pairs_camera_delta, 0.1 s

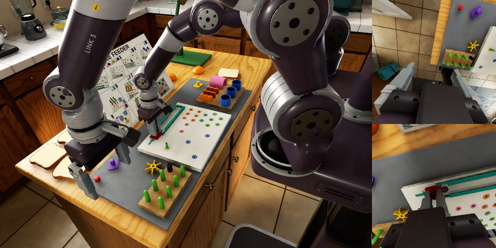R -118 25 910, 6 78 63, 49 -57 66, 14. L -169 111 521, 6 77 63, 48 -58 66, 94. Base. Camera 640, -6 -77 -63

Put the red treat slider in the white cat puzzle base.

R: position x=+9 y=-10 z=+14 rotation rx=+0.1 ry=+0.1 rz=-0.1 grip=-14 | L: position x=+0 y=+0 z=+0 rotation rx=-0.1 ry=+0.0 rz=+0.0 | base forward=+0 left=+0 turn_left=+0.0
